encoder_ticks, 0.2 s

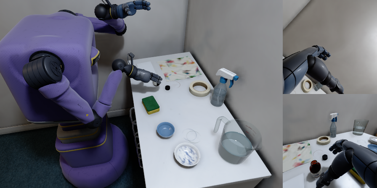R joints 24 3 -36 124 158 91 -93, 512 -70 90, 45 47 -76, 73 -68 1, 83, tips 17 -11 104, 26 92 107, 7 92 107. L joints 77 16 -52 136 4 -89 141, 478 -8 429, 48 -88 2, -88 -48 -4, 83, tips 17 11 104, 26 -92 107, 7 -92 107. Torso joints 263. Camera 401 -821 692, 4 73 -69, 99 -14 -8
2320,2082,1634,3463,3851,3084,992,83,17,-11,104,26,92,107,7,92,107,2918,2226,1457,3593,2092,1037,3655,83,17,11,104,26,-92,107,7,-92,107,263

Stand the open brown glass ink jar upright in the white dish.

2313,2085,1631,3461,3865,3081,987,83,17,-11,104,26,92,107,7,92,107,2918,2226,1457,3593,2092,1037,3655,83,17,11,104,26,-92,107,7,-92,107,263
